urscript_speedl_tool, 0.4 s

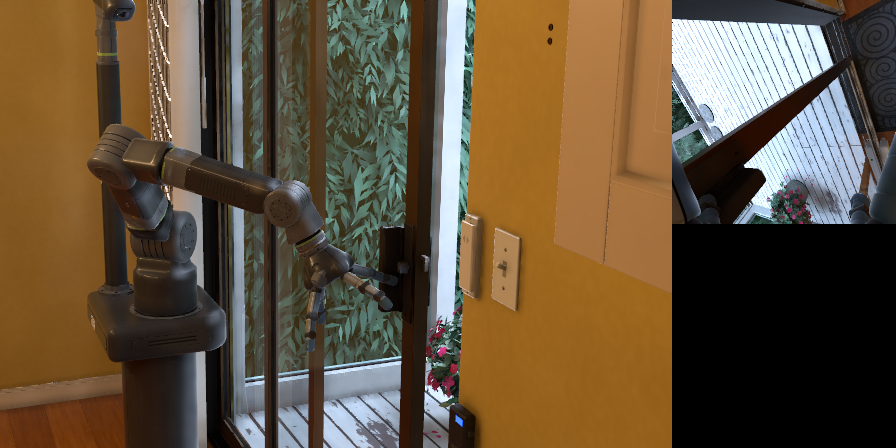R 45 627 1818, 51 86 -8, -52 38 76, 150, tips 0 -113 127, 115 0 129, 0 113 129, -115 0 128. Camera 1585, 0 24 97, 100 -1 0

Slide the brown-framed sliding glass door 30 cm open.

speedl(in_tool([-0.031, 0.067, -0.018, -0.11, 0.00, -0.01]), a=5)
rq_move(0)
set_thumb([0.000, 0.000, 0.000])
set_index([0.000, 0.000, 0.000])
set_middle([0.000, 0.000, 0.000])
set_ring([0.007, 0.009, 0.014])
